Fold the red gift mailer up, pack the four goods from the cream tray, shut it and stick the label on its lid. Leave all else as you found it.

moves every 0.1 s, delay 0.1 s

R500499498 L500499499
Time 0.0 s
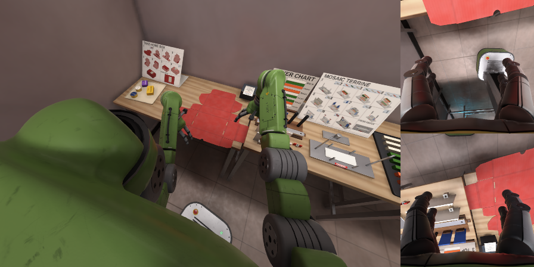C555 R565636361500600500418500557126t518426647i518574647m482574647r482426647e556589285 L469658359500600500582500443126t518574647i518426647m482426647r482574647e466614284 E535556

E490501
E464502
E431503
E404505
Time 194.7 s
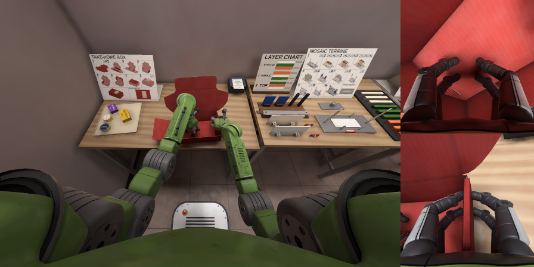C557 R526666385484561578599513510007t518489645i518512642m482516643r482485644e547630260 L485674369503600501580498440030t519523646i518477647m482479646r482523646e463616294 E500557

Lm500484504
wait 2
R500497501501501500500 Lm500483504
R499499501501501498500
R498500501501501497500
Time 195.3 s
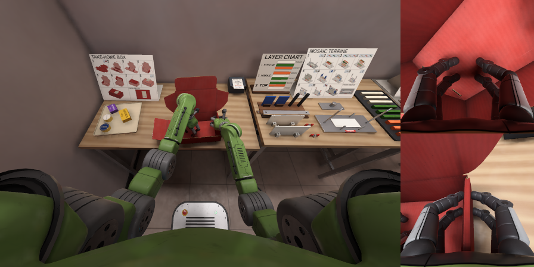C557 R526666385485561578599511510007t518489645i518513643m482515643r482485644e547630260 L485674369503600501580498440030t519523646i518477647m482478646r482523646e463616294 E500557

R498500501501501497500 Lm500482504
R498502500502501496500
R497503500502501495500
R497503500501501495500i499470482m499467480r499529484
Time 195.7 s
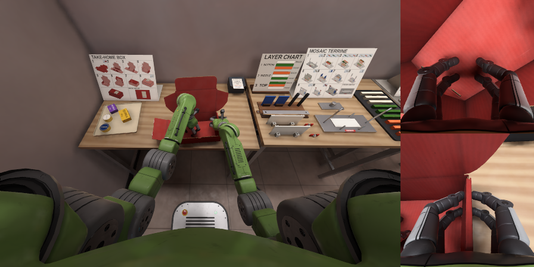C557 R525667385488561579599505511007t518491644i518514643m482515643r482485644e546631260 L485674369503600501580498440030t519523646i518477647m482477646r482523647e462616294 E500557

R497503500501502496500
R497504499502502497500
hold
Rt500525485i499468481m499467480r499529485
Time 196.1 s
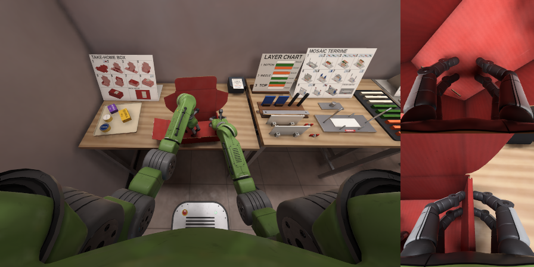C557 R525667385492561579600501510007t519492644i518515643m482515643r482485644e545631261 L485674369503600501580498440030t519523646i518477647m482477646r482523647e462616294 E500557

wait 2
R498502500 L498507498
R499500500 L498504498
R500498499 L497501498
R501496499 L497499498
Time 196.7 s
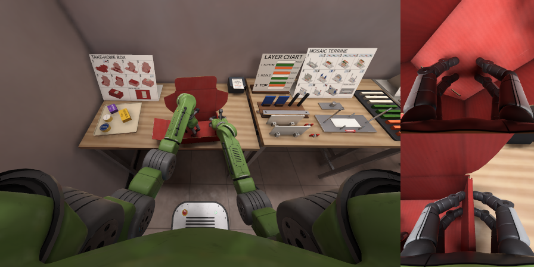C557 R525667385492561579600501510007t518492644i518515643m482515643r482485644e545630261 L485674368503600501580498440030t519523646i518477647m482476647r482523647e462616294 E500557

L498499498m500487502
Lm500492501
Rt501525484i499468480m499466479r499528485 Lm500496500
Rt501520489i499475487m499473486r499521491 Lm500499500
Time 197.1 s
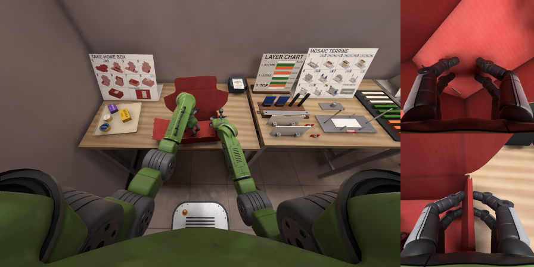C557 R526666385492561579600500509007t518492644i518515643m482515643r482485644e546630259 L485673368504600501580497440030t519523646i518477647m482467649r482523647e463616293 E500557

Ri499475487m499474486r499520491 Lm500502500
Rt500523487i499471484m499470483r499525489 Lm500504499
Rt500526484i499468481m499466479r499529485 Lm500506499
Rt500521488i499475486m499473485r499521490 Lm500508499
Rt501517491i499479490m499478489r499516494 Lm500508499
Ri499479490m499478489r499516494 Lm500508498
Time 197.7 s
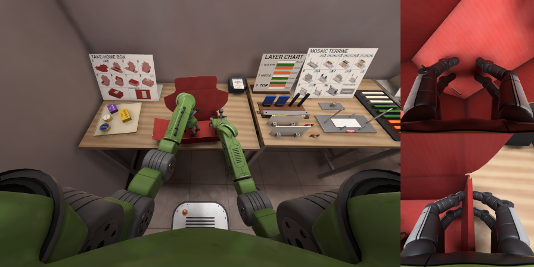C557 R526666385492561579600500509007t518491644i518514643m482514643r482485644e546630259 L485673368504600501580497440030t519523646i518477647m482470648r482523647e462616293 E500557

Ri499479490m499477489r499516494 Lm500507498
Ri499479489m499477488r499517493 Lm500506498
Rt500518490i499479489m499477488r499517493 Lm500504499
Ri499479489m499477488r499517493 Lm500500501
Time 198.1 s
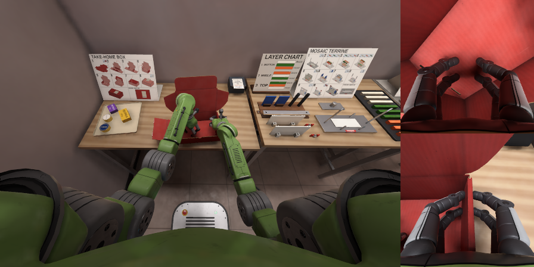C557 R526666385492560579600500509008t519491645i518515643m482515644r482484645e546630259 L485674367504600500580497440030t519523646i518477647m482478646r482523647e462616293 E500557

Ri499479489m499477488r499517493 L499499499m500498501
R500500498i499479489m499477488r499517493
Ri499479489m499477488r499517493 L499499499m500498500
Ri499478489m499477488r499517493
Rt500520489i499474487m499473485r499521491
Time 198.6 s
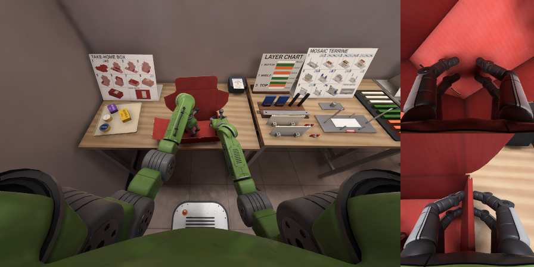C557 R526666384492560579600500509008t519491644i518515643m482515644r482484645e546630259 L484674367504600500580497440030t519523646i518477647m482477647r482523647e462616292 E500557

Rt500523486i499471484m499470482r499525488
Rt500512494i499484493m499483492r499513495 L500500499
Rt500499500i500500501m500500501r500500501 L500502499
R500501499499500500500i500501500m500501500r500499500 L500504499
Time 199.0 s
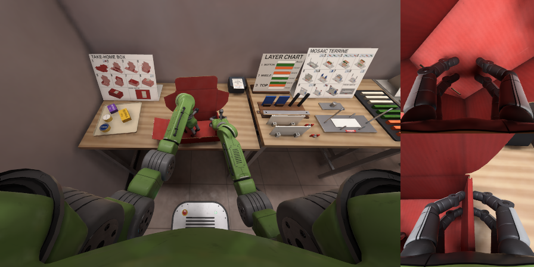C557 R526666384492560579600500509008t518491644i518515643m482515644r482484645e546630259 L484674368504600501580497440030t519523646i518477647m482477646r482523647e462616292 E500557

R500502500497500499500t500498500i500501500m500502500r500499500 L500506499
R501503500496500499500t500498500i500501499m500501499r500499499 L500506498
R502505500495501499500
R502506500494501499500i500501500m500501500 Lm500499502
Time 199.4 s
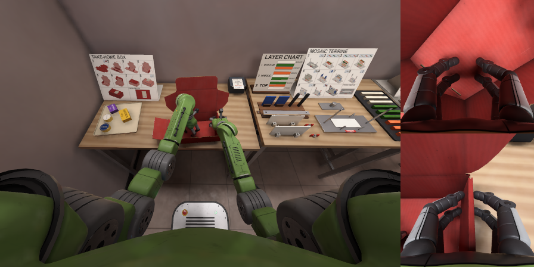C557 R526667385493564577600500509014t518488645i518518644m482518644r482480645e546630261 L484675368504600501580497440030t519523646i518477646m482478645r482523646e462616293 E500557

R502506500494500499500m500500499r500501500
R502505500496500500500t500500499i500499500m500498500 L500505498
Rt500501499i500497500m500497500 Lm500498502
Ri500496499r500502499
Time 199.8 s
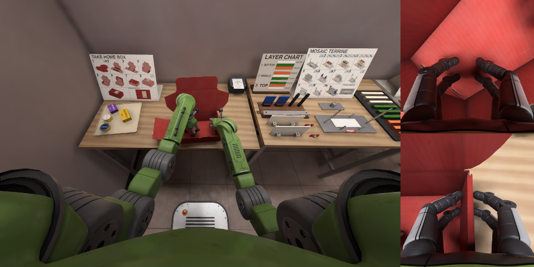C557 R526669385494569572600500508015t519486645i518517644m482516644r482479645e545629264 L484674368504600501580498440030t519523646i518477646m482478646r482523647e463616293 E500557

hold
Rt500502499r500503499 Lm500497502
Rt500502500i500498501m500497500r500506499
Rt500514494i500481493m500481492r500523491 Lm500497503r500499500
Rt500524488i500467483m500467482r500537481 Lm500496503
Rt500526485i500464478m500464478r500538478
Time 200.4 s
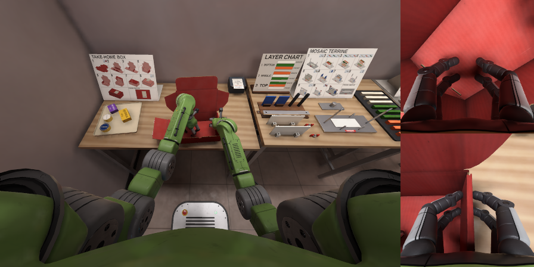C557 R526669385494569572600500508011t519487645i518514644m482514644r482482645e545629264 L484674368504600501580498440030t519523646i518477646m482478646r482523647e463616293 E500557

R500500499500500500500r500527484
R499500499i500469480m500469480r500525485 Lm500495503
hold
Lr500501500
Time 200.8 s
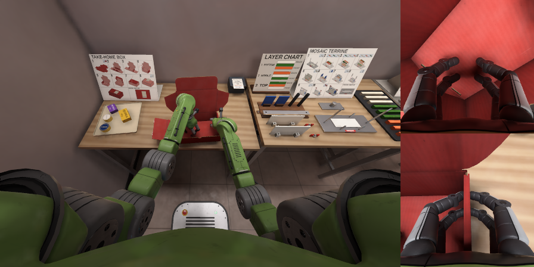C557 R527670385495570571600499508003t519491643i518510642m482510642r482491642e545629265 L484674368503600501580498440030t519523646i518477647m482478647r482522647e462616293 E500557

Lm500495502
Rt500517490i500475485m500475485r500519490 Lm500494502
R499500499501501499500t500514493i500479489m500479489r500515494 L500507498
R498500499501502498500t500512494i500482491m500482491r500511496 L500508498
R498500499501503498500t500511494i500484492m500484492r500509496 L500508498
R498501499t500510495i500486493m500486493r500508497 L500508498m500494503
